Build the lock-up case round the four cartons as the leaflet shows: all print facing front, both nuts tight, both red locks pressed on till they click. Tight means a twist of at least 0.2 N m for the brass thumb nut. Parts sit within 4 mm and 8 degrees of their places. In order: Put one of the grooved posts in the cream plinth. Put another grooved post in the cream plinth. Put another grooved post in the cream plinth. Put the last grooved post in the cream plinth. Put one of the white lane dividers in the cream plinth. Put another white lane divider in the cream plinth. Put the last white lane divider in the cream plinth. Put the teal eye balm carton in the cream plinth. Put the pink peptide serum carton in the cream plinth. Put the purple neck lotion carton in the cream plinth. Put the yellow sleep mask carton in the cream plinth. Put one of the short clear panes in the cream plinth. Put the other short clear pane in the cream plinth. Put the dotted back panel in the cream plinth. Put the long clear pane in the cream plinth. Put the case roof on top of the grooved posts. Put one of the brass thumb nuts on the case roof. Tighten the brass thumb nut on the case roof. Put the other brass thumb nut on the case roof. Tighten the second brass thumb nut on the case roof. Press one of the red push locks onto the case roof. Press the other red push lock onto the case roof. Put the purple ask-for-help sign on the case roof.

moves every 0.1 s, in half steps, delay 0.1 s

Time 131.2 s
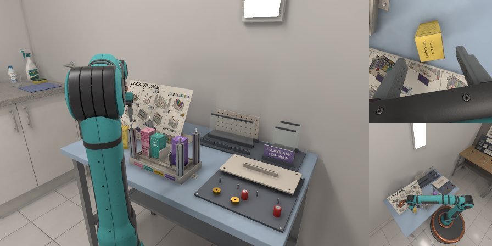C522 R427604523500600500400500508072

hold
hold
R500514498500502500500
R500530498
R502550498
R502560498
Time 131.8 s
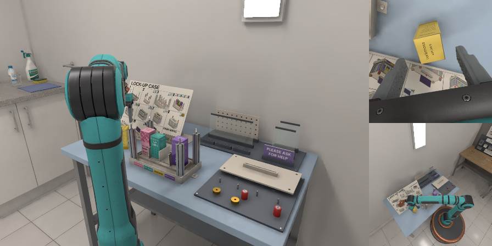C522 R427606523500600500400500509072

R502562498
R500558498
R500546498
R500534498
hold
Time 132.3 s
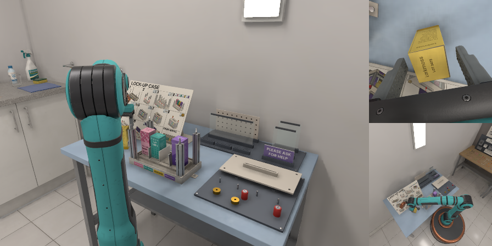C522 R427619523500600500400500510072

hold
R500500498
R500498498500502500460
R500498498500502500460
R500498498500500500460
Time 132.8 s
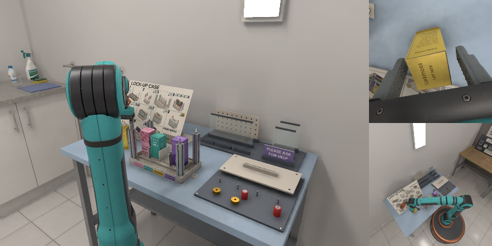C522 R427621523500600500401500510055

R500498498500500500460
R500498498500500500490
R500498498500500500490
R500498498500500500490
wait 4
R500484498
R502472496500498500500
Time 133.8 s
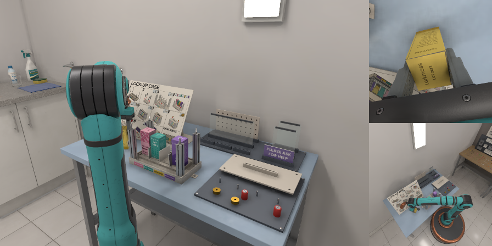C522 R427621523500600500401500510043

R505460492500490500500
R509452487502478500500
R518436475500460500500
R529414464500444500500
R544392451500430500500
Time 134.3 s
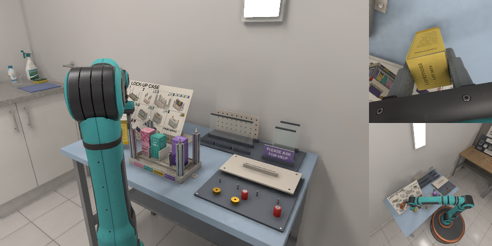C522 R429610520500600500400500491043

R554376440500422500500
R565366430500424500500
R573366425500430500500
R582370424498438500500
R588376422498446500500
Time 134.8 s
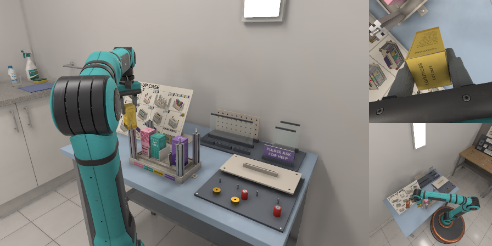C522 R443584506499600501419500442043

R596388419498454498500
R604400413500460498500
R615420410500468498500
R623446406498476498500
R622492412498484498500
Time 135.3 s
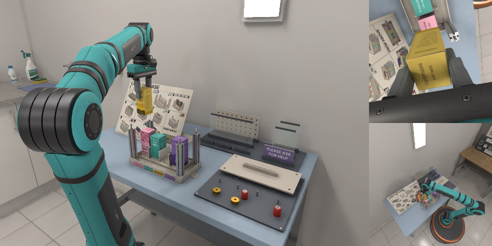C522 R464565489499600501439500421043

R614542422
R593588438498496498500
R567616457
R540620473
R523608486
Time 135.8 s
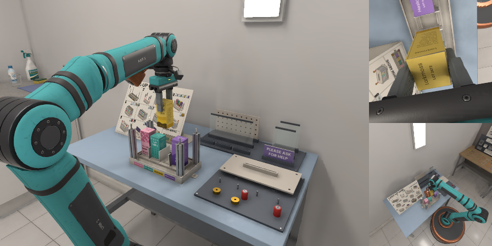C522 R482578477499600500443500418043

R511582493
R504556496
R500530496
R500512498
hold
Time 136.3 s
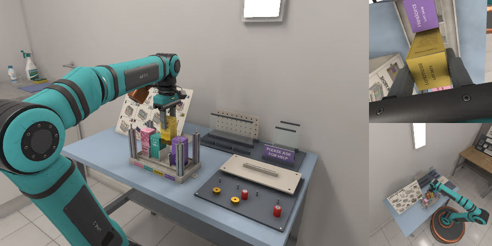C522 R484593476500600500442500418043

hold
hold
hold
hold
R498500500
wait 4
R500506496506500506500
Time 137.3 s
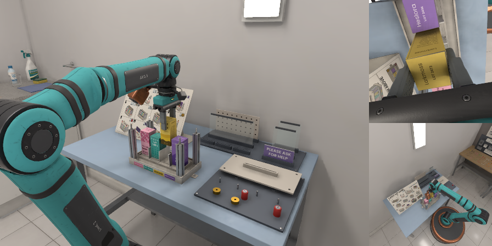C522 R484593476500600500442500418043

R504516494509500513500
R507528492515500519500
R508532495515500519500
R506532494511500515500
R504526496506500506500
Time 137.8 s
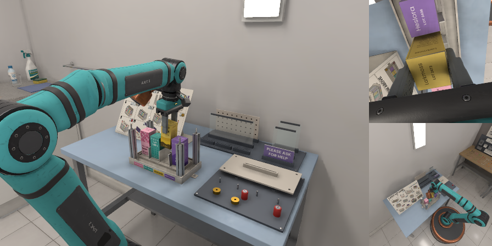C522 R485597475491599506443500418043

R502518496500500498500
R502510496495500492500
R498504498491500487500
R494504502489500485500
R492504505489500485500
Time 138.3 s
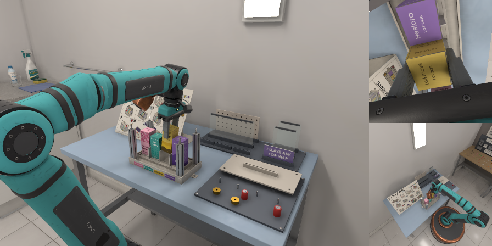C522 R485601475491599506442500418043

R492502505491500485500
R494500504
hold
hold
hold
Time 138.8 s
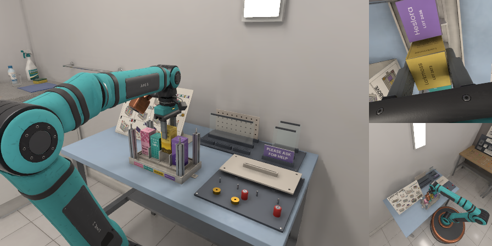C522 R484602476500600500442500418043

R498508498
R498520500
R498534500
R498542500
R498542498
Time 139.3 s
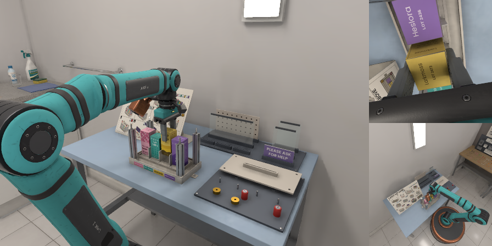C522 R484606476500600500442500418043

R498534498
R498526498
R498520498
hold
R500506498
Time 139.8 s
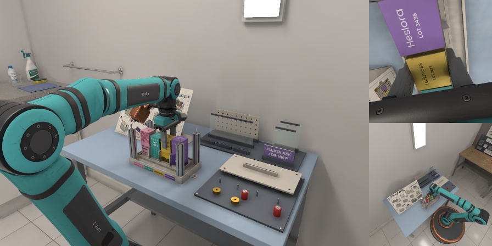C522 R484613476500600500442500418043

hold
hold
R500502498500500500513
hold
hold
hold
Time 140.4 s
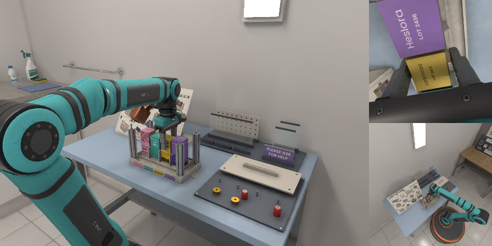C522 R484614476500600500442500418056

R498494498
R498478500
R500460500
R500442498
R502432498
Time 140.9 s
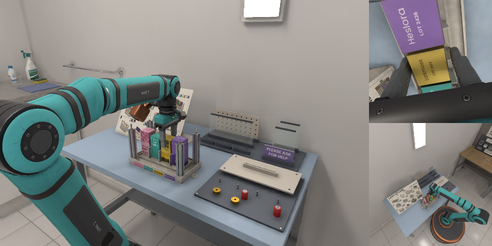C522 R484610476500600500442500418056

R514426499
R534424504
R571426511
R607432516
R639446520
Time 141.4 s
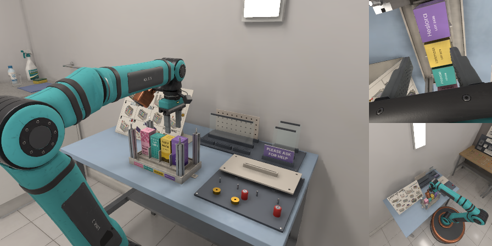C522 R491595477500600501442500418056

R657458521498500498472
R665472522
R669480522
R669488520
R669492520
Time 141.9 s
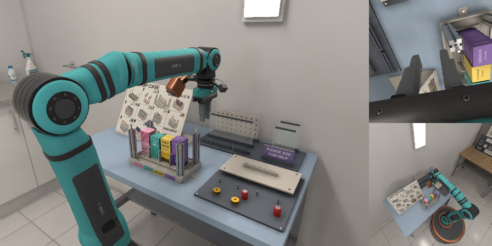C522 R527587482499600500443500418028

R669498522
R669500522
R669504524
R669508522
R667512522
